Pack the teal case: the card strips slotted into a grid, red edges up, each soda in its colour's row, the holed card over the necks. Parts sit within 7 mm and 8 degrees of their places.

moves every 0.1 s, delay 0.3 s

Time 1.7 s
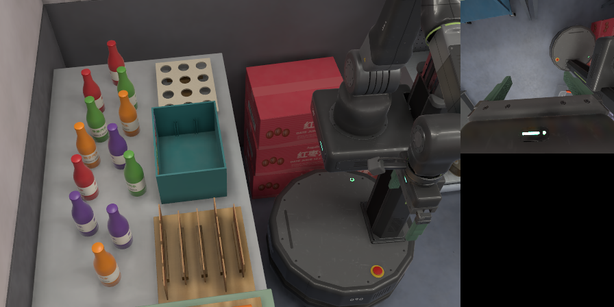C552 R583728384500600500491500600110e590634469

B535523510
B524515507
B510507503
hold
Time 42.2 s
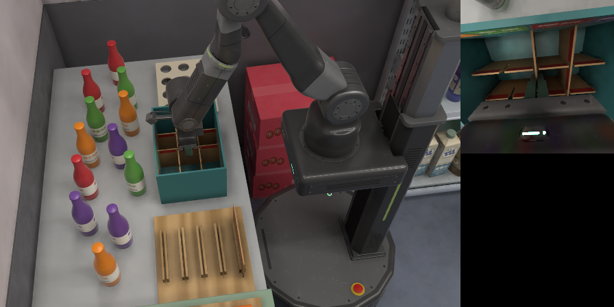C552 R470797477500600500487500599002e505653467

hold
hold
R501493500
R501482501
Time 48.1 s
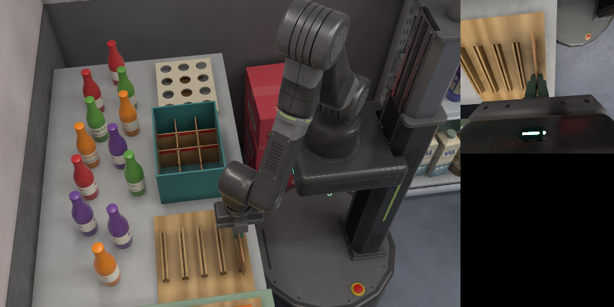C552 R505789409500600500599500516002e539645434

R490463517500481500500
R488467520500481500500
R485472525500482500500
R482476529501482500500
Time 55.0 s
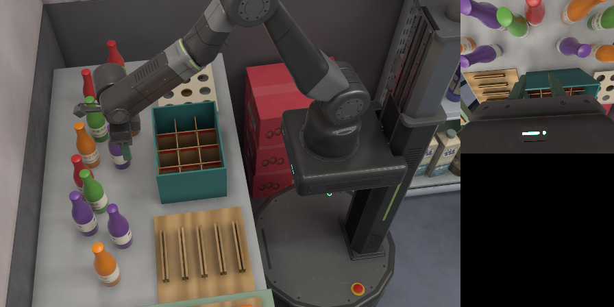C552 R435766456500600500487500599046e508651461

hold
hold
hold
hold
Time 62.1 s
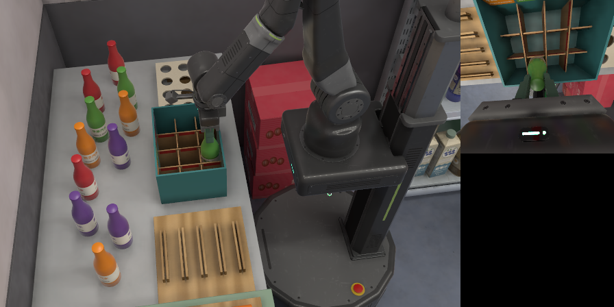C552 R486774472500600500487500599027e535637469

hold
hold
hold
hold
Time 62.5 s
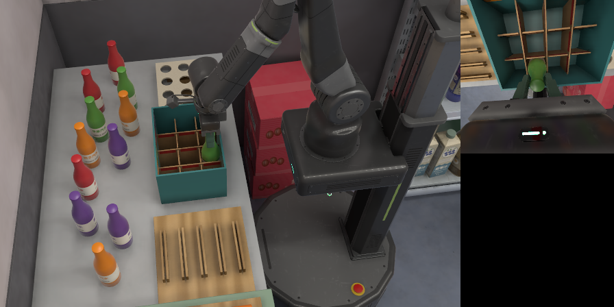C552 R486776472500600500486500599046e533637469

hold
R500488500
R500475500
R500463501
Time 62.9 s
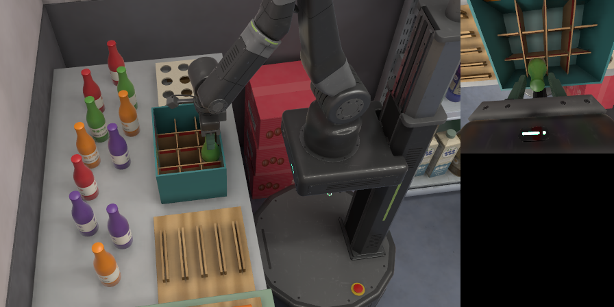C552 R486776472500600500486500599046e533637469

R498457503
R484465510
R470479518
R460493524
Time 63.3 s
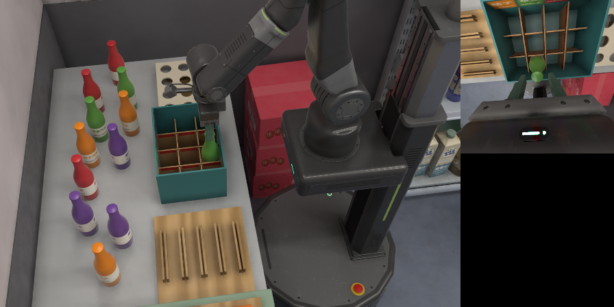C552 R485762472500600500486500599046e546633473

R457500526
R456503527
R456503527
R457503526
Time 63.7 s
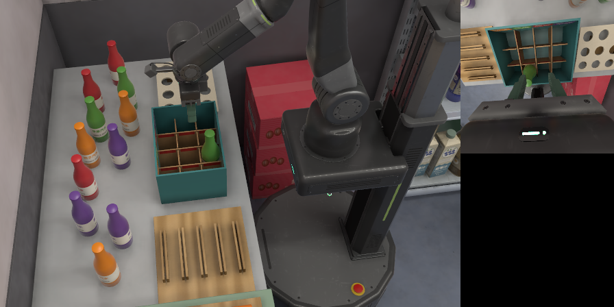C552 R470757482500600500486500599046e538635475

R457503526
R457504526
R457503526
R457503526
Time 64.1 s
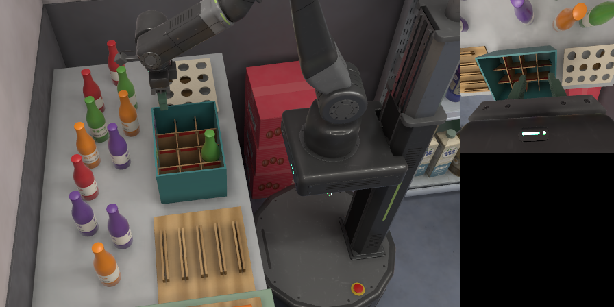C552 R451758493500600500486500599046e521641479

R459503525
R465507522
R473511517
R484513510
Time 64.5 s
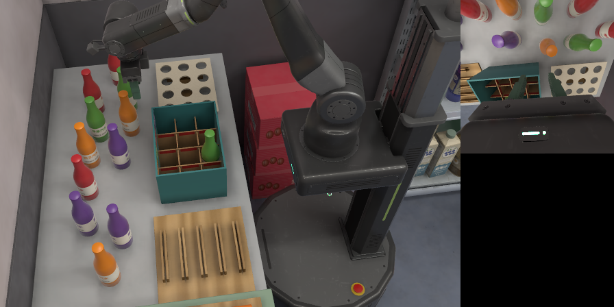C552 R432760505501600500486500599046e506650484

R494512503
R500507500
hold
hold
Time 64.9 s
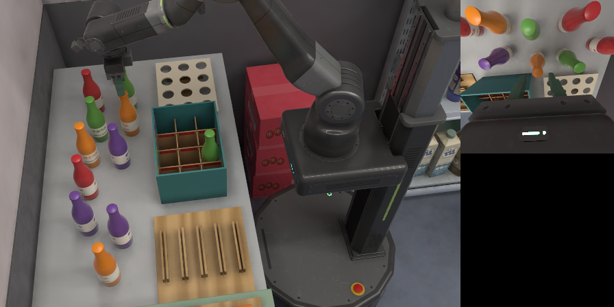C552 R424765510500600500486500599046e499657486

hold
hold
hold
R501499499
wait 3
R501507499
R501515499500499500500
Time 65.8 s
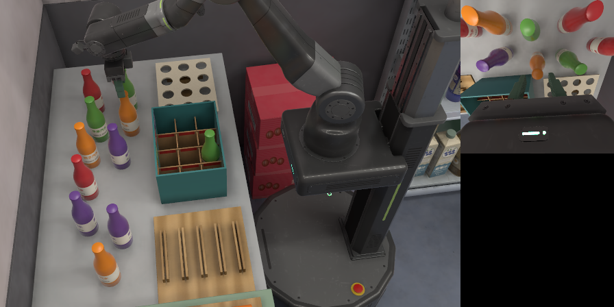C552 R424766510500600500486500599046e498657486

R501521500
R502521500
R502517500
R501511499
R501505500
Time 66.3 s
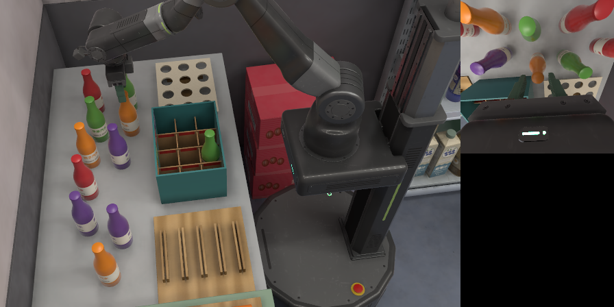C552 R424773510500600500486500599046e495660487

R501501500
hold
R501499499500500500460
R501499499500500500460
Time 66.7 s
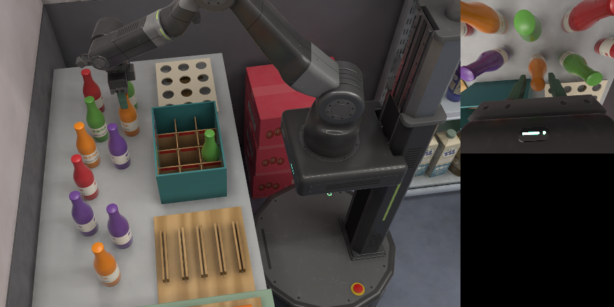C552 R424778510500600500486500599046e493661487

R501499499500500500460
hold
R501499500500500500464
hold
R501497500
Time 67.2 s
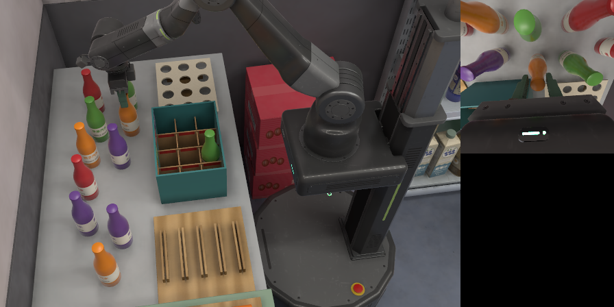C552 R424777509500600500486500599028e493661487

R501488500
R501474499
R502460498
R504450497
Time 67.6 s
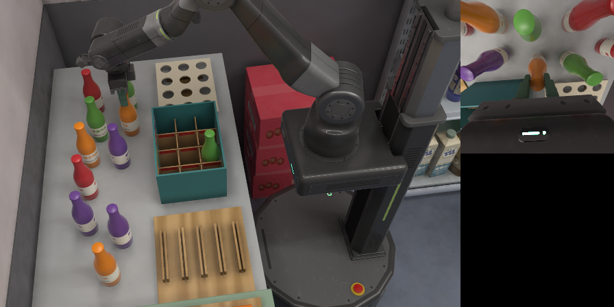C552 R424776510501600500486500599027e494661487

R509448494
R514450489
R521455483
R527460478
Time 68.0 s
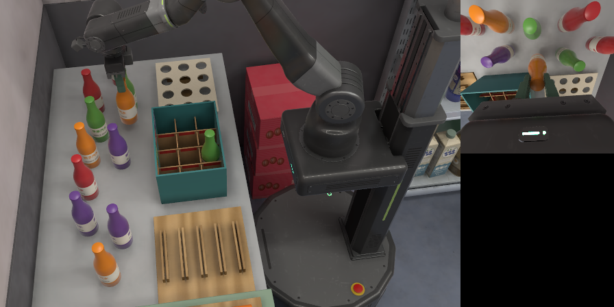C552 R426757508500600500486500599027e503653485

R533468474
R536475471
R539483469
R540488468
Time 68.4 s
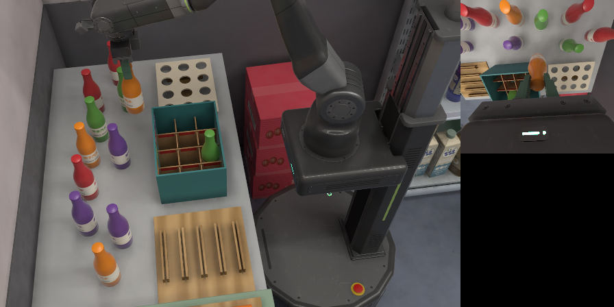C552 R436740499500600500486500599027e519643481

R541491468
R541492468500500500500
R541492467
R541492467
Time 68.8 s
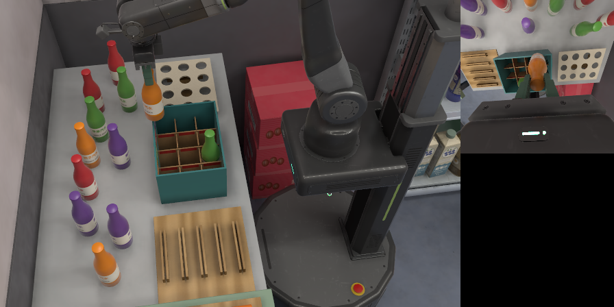C552 R453735486500600500486500599027e536636477

R541492468
R541492468
R541493468
R539497469
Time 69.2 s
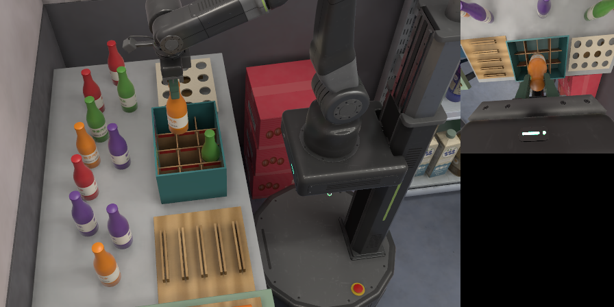C552 R471732471500600500486500599027e553632476

R530509476
R518520485
R508521493
R502516498
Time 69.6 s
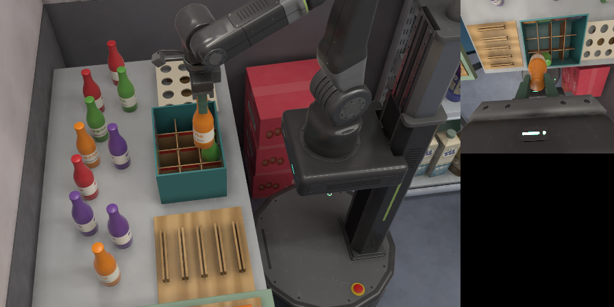C552 R487733459500600500486500599027e566631478

R500508500
hold
hold
hold
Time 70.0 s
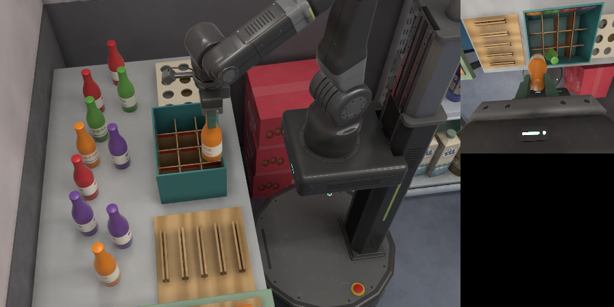C552 R488740457500600500486500599027e563631477

hold
hold
R500499501
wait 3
R500509500
R500521500500501500500
R500529500
R500530500
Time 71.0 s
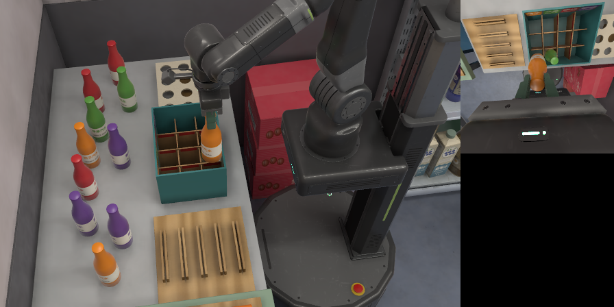C552 R488741457500600500486500599027e562631476

R501529500
R501527500
R501529501
R501532501
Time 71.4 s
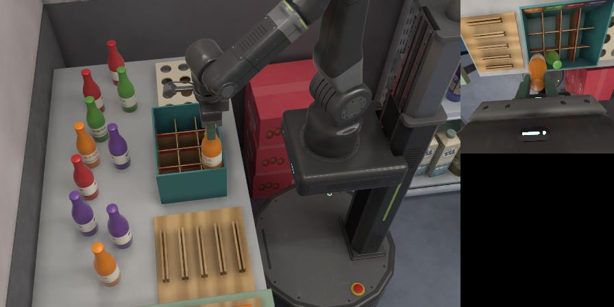C552 R488754457500600500487500599027e553632471

R501531501
R501527500
R500520500
R500514500500500500519
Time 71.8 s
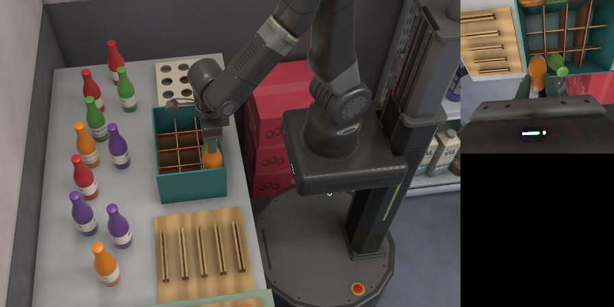C552 R488767457500600500487500599027e541635466

R501507501
hold
hold
hold
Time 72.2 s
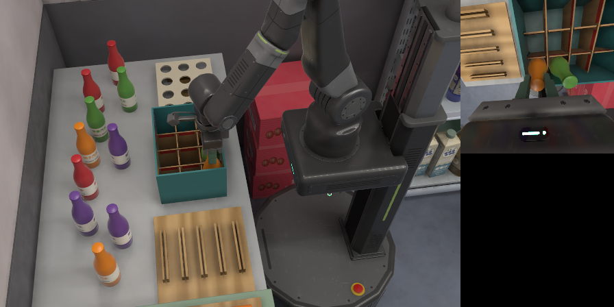C552 R488776457500600500486500599028e535637462

hold
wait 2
R500487500
R500472500
R499458501
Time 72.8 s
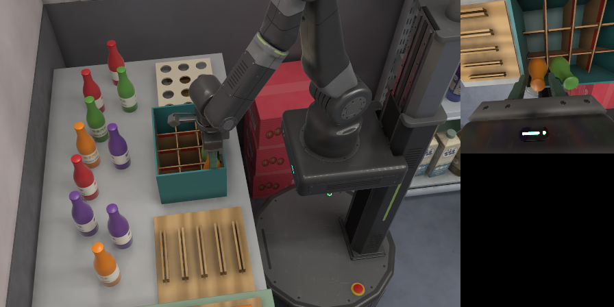C552 R488776457500600500487500599046e535638462

R493453503
R476466509
R458485514
R448499517
